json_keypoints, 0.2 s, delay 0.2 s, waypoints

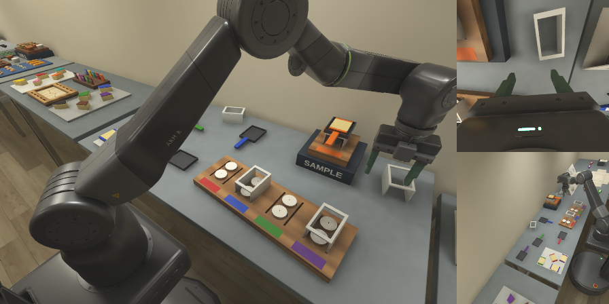R 575 -443 98, -1 1 -100, 10 -100 -1, 75. Base. Camera 26 -385 512, 60 50 -62, 60 -80 -5
{"arm": {"points": [575.7, -443.4, 217.7, 570.3, -395.5, 98.0, 579.5, -489.8, 97.3]}, "base": [0.0, 0.0, 0.000]}

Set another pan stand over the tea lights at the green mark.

{"arm": {"points": [642.2, -471.9, 215.0, 637.2, -424.3, 95.2, 646.8, -518.6, 94.9]}, "base": [-0.6, 0.1, 0.000]}
